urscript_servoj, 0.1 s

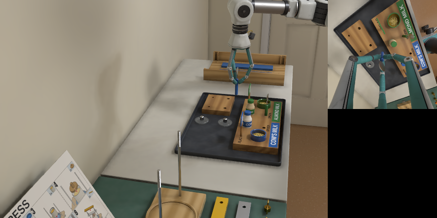R joints 98 61 -88 90 -89 96 84, 550 -329 175, 1 0 -100, -57 82 -1, 7, tips 0 -11 198, 8 4 198, -8 5 198. Torso joints 323. Base. Camera 229 1260 836, 34 -83 -44, -93 -36 -3
servoj([1.7109, 1.0666, -1.5327, 1.5689, -1.5458, 1.6730, 1.4667])
rq_move(245)
set_thumb([0.000, -0.011, 0.198])
set_index([0.008, 0.004, 0.198])
set_middle([-0.008, 0.005, 0.198])
set_torso([0.323])
set_base([0.000, 0.000, 0.0000])

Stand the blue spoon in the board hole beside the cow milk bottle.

servoj([1.7067, 1.1071, -1.5145, 1.7934, -1.5174, 1.6849, 1.6526])
rq_move(255)
set_thumb([0.000, -0.003, 0.196])
set_index([-0.003, -0.002, 0.194])
set_middle([0.003, -0.002, 0.194])
set_base([0.000, 0.000, 0.0001])
